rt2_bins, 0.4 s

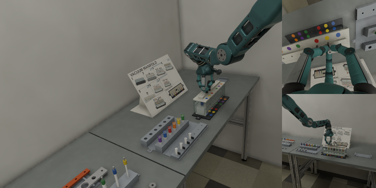R 542 -81 144, 0 3 -100, 38 93 3, 5, tips 0 -9 152, 11 6 152, -10 6 151. Base. Camera -324 682 674, 84 -36 -41, -45 -88 -15

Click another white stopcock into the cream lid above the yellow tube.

0 127 128 130 128 128 128 248 128 118 133 142 135 136 116 135 135 128 128 128
